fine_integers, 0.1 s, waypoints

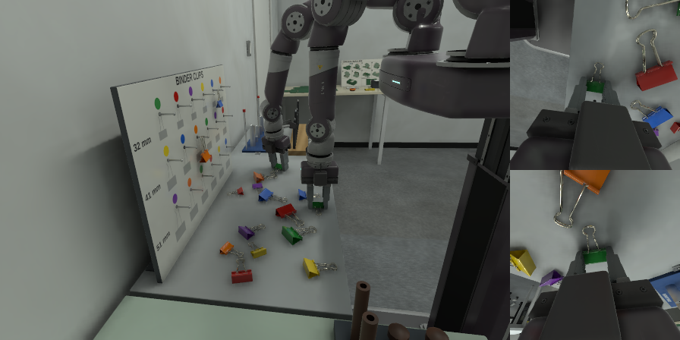R 424 -316 16, -11 -18 -98, 87 -50 0, 40. L 287 -46 13, 0 0 -100, 100 8 0, 31. Base. Camera 310 678 425, 19 -90 -39, -98 -19 -5
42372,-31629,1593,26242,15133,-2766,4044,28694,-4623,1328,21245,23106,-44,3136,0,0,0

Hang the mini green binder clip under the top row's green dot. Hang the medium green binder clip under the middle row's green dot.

42381,-31582,2958,26244,15088,-2788,3037,28823,-4593,2740,21030,23196,24,2127,4,-2,-1
